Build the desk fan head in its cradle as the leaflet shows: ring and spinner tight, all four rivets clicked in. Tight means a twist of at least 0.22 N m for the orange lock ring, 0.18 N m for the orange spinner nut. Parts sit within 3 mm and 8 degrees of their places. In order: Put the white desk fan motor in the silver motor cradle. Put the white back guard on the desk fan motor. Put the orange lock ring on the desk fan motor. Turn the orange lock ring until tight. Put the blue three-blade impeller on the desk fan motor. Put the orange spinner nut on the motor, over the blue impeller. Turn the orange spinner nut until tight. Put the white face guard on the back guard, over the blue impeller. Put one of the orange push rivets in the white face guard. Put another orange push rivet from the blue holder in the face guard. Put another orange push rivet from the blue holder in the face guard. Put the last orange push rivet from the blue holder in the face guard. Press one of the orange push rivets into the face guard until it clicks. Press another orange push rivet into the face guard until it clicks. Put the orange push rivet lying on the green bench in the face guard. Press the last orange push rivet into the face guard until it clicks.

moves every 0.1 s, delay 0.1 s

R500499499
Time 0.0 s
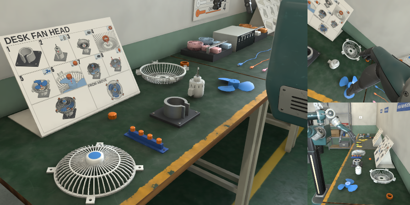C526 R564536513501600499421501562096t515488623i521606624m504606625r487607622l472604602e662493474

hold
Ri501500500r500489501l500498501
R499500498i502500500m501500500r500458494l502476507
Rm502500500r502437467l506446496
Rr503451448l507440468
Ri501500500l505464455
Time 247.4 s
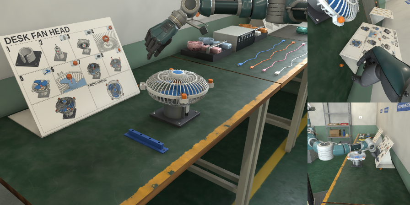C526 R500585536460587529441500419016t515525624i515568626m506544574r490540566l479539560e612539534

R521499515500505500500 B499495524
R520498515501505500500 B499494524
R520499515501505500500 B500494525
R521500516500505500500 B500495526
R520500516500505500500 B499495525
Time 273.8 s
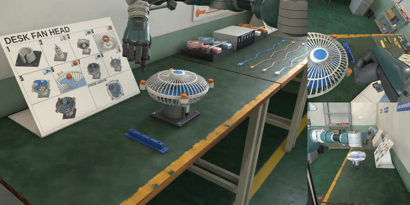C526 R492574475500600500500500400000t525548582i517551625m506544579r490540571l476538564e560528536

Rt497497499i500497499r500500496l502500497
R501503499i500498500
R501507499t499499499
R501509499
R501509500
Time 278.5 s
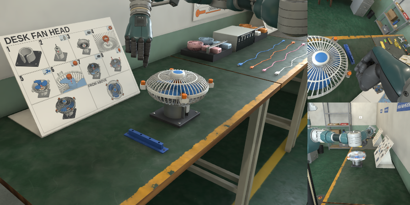C526 R497567475500600501503501400000t521544580i517548625m506543574r490540566l478538560e564527537

R553487507500493500500
R559497507500492500500e545500512
R560503507500491499500e547504510
R559509507499491499500
R556515506499492499500
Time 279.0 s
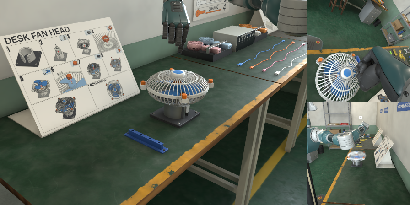C526 R526562478499600501517501401000t521544580i517548625m506543574r490540566l478538560e589527543

R548526505500493499500
R538535503500495499500
R522535501500497499500
R509528500
R502516500
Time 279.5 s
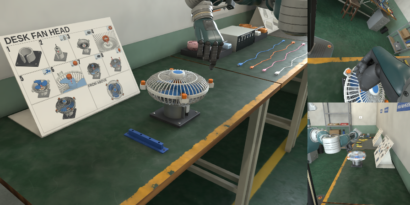C526 R546579480500600500526500403000t521544580i517548625m506543574r490540566l478538560e605527543

hold
R500500498
hold
hold
R500502499e499506500
R499505499e498505500
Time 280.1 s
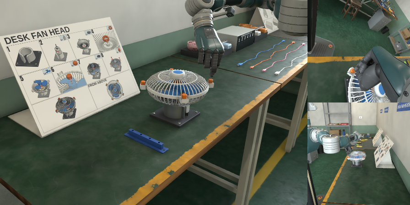C526 R546580480500600500526500403000t521544580i517548625m506543574r490540566l478538560e605528542

R499506499
R500504499
R501503499
R502503499
R503504499
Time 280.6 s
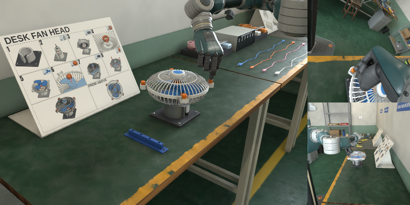C526 R546583480500600500526500403000t521544580i517548625m506543574r490540566l478538560e605529543

R503505499
R503505499
R503504499
hold
hold
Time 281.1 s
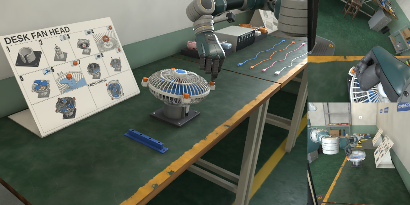C526 R547585480500600500526500403000t521544580i517547624m506543574r490540566l478538560e607529542

R498498500
R496495500
R496491499
R498489498
R499489499
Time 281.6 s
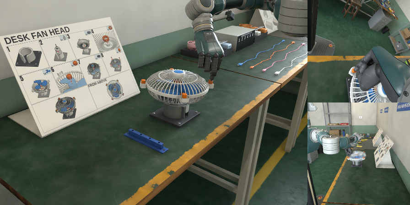C526 R546582481500600500526500403000t521544580i517548625m506543574r490540566l478538560e606528542

R500490499
R500494499
R500498499
hold
hold
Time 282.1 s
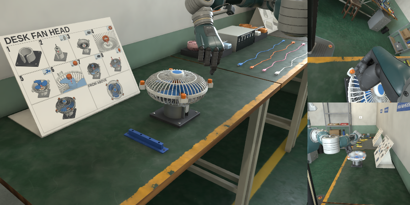C526 R546579481500600500526500403000t521544580i517548625m506543574r490540566l478538560e606528542

hold
hold
R499500498
hold
R499500498
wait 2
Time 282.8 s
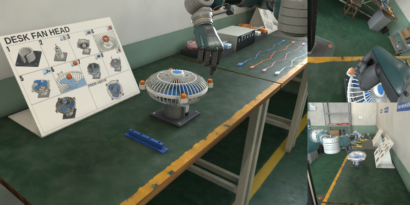C526 R545579480500600500526500403000t521544580i517548625m506543574r490540566l478538560e605528543

hold
R501490500500503500500
R502479502500508500500
R503470510500514500500
R504465521500518500500
R504467532500520500500e534501492
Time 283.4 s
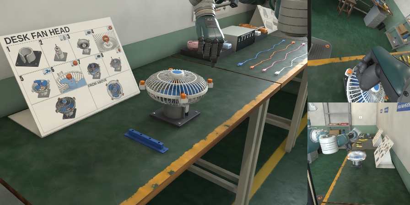C526 R546569484500600500511500401000t521544580i517548625m506543574r490540566l478538560e614526541

R504471540500521500500e530516493
R504474542500521500500e521528493
R503477540500520500500e511532495
R502482531500516499500e504525497
R502487522501512499500e497519499
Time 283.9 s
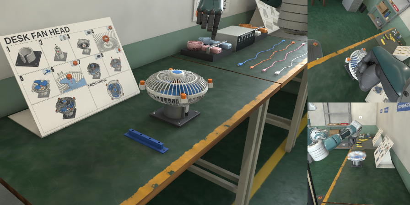C526 R548554505499600499474499403000t521544580i517548625m506543574r490540566l478538560e625539537

R500493511
R500498502501502500500
hold
hold
hold
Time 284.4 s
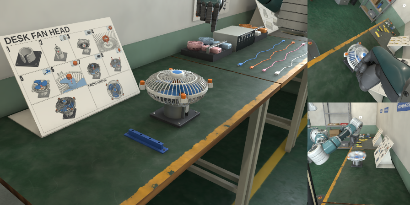C526 R549552509499600500466500406000t521544580i517548625m506543574r490540566l478538560e625541537

Rt500501508i499508502m500500504r500500501
Rt498492529i499527504m500501520r499498513l500499505
Rt496468542i501542502m498522541r498507537l500501526
Rt495449532i503545498m498555543r497544552l497525546
Rt497456513i505531496m499553527r498561539l493560536
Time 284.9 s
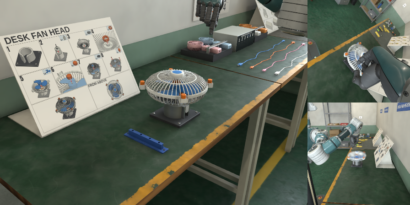C526 R549552509500600500466500406049t517514624i517591628m504567618r488551608l477541590e625541537

Rt498474499m500537507r498550515l494559514
Rt499490498m500516500r501523500l499535497
Rr500512498l501512496
Rt500498500l501505497
Rm500501500r500505499l500504498
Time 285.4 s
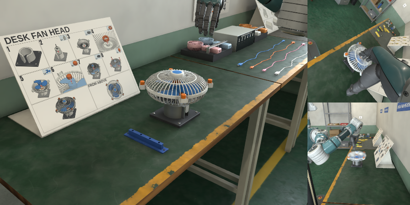C526 R549552509500600500466500406096t515488623i521605624m504606626r487606622l473601604e625541537

hold
hold
hold
hold
hold
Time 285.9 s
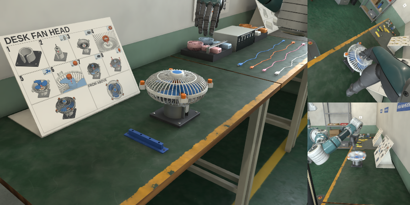C526 R549552509500600500466500406096t515488623i521605624m504606626r487607622l472604602e625541537

hold
hold
hold
hold
hold
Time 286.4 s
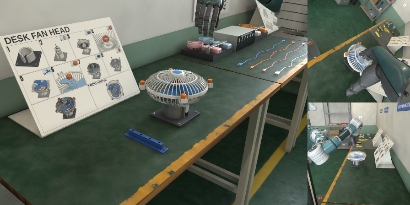C526 R549552509500600500466500406096t515488623i521605624m504606626r487607622l472604602e625541537

done
